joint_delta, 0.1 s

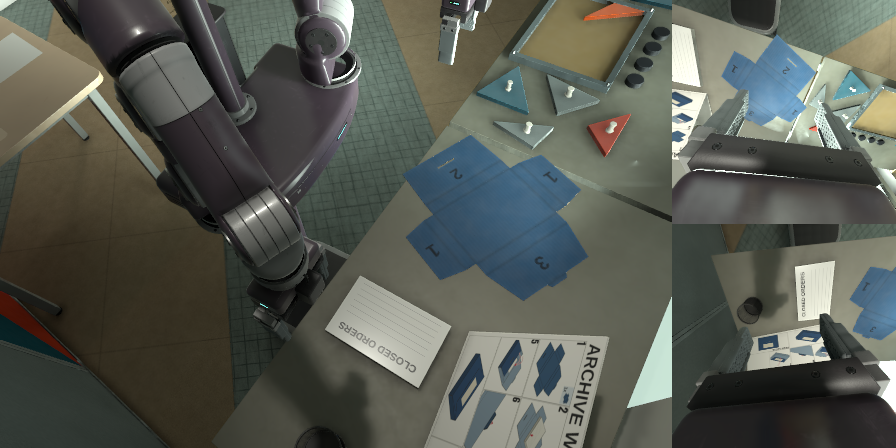R joints 24 1 -3 132 0 50 -24, 302 -295 431, 0 0 -100, 0 100 0, 94. L joints 23 -8 9 125 0 54 -23, 297 292 440, 0 0 -100, 0 100 0, 94. Torso joints 938. Base. Camera 509 -420 1029, -32 38 -87, 86 50 -11

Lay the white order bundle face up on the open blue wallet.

R505497500503501500495500 L499495499504500500501500 B527519495
